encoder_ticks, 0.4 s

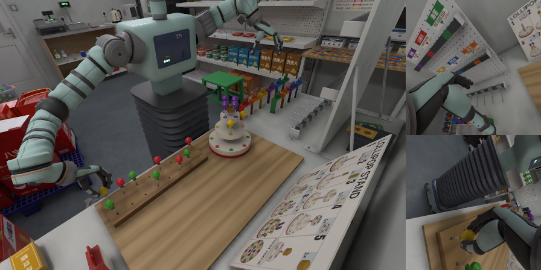R joints 0 63 12 79 143 -126 -86, 319 -516 95, 28 7 -96, -41 91 -5, 22, tips 13 20 105, 18 54 106, 4 55 105. L joints 111 74 -84 130 117 -115 147, 420 200 357, 0 0 -100, -87 -50 0, 81, tips 13 10 103, 18 -89 104, 3 -90 105. Torso joints 295. Base. Camera 838 -525 577, -60 52 -61, 69 72 -7
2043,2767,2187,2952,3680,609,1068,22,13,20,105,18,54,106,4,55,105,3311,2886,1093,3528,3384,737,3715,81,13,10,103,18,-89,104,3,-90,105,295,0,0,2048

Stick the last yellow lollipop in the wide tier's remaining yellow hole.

2094,2795,2122,2900,3729,577,1095,6,13,27,103,17,47,104,4,53,106,3311,2886,1093,3527,3384,737,3715,81,13,10,103,18,-89,104,3,-90,105,295,0,0,2048
